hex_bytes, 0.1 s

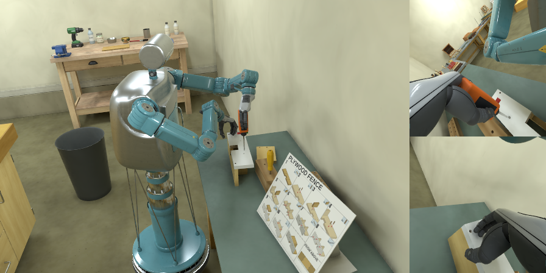R 51 923 1721, 1 100 2, 83 -2 56, 40, tips 15 19 124, 21 74 125, 4 74 125. L 127 771 1530, -1 100 -1, 21 2 98, 34, tips 26 -20 124, 20 -72 126, 4 -68 125. Base. Camera 1055, -4 47 88, 100 8 0

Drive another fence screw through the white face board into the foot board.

80080080080080080090E80080080080D8067FD800800800800800800800800800CC1800800800800800800800800800800800800
